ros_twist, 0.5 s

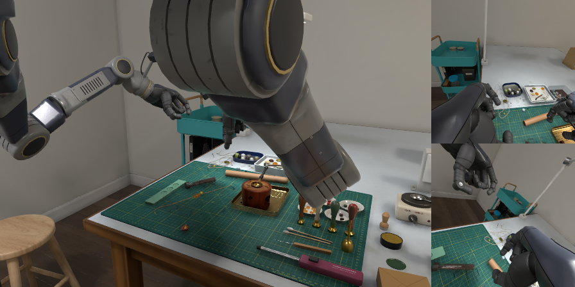R 616 58 145, 10 21 -97, 82 54 20, 16, tips 15 25 124, 16 68 125, 6 43 74, -10 40 66, -21 39 60. L 626 204 199, 9 -66 -75, -99 -14 0, 32, tips 16 -15 108, 15 -79 109, 7 -44 74, -10 -40 66, -22 -39 60. Camera -166 -333 401, 84 46 -29, 48 -88 0

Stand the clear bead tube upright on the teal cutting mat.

right_twist: {linear: {x: -0.032, y: 0.059, z: -0.044}, angular: {x: -0.48, y: -0.35, z: 0.29}}
right_gripper: {position: 0.016}
right_thumb: {thumb_x: 0.000, thumb_y: 0.000, thumb_z: 0.000}
right_index: {index_x: 0.000, index_y: 0.000, index_z: 0.000}
right_middle: {middle_x: 0.000, middle_y: 0.000, middle_z: 0.000}
right_ring: {ring_x: 0.000, ring_y: 0.000, ring_z: 0.000}
right_little: {little_x: 0.000, little_y: 0.000, little_z: 0.000}
left_twist: {linear: {x: 0.000, y: 0.001, z: 0.000}, angular: {x: 0.00, y: 0.00, z: 0.00}}
left_gripper: {position: 0.032}
left_thumb: {thumb_x: 0.000, thumb_y: 0.000, thumb_z: 0.000}
left_index: {index_x: 0.000, index_y: 0.000, index_z: 0.000}
left_middle: {middle_x: 0.000, middle_y: 0.000, middle_z: 0.000}
left_ring: {ring_x: 0.000, ring_y: 0.000, ring_z: 0.000}
left_little: {little_x: 0.000, little_y: 0.000, little_z: 0.000}
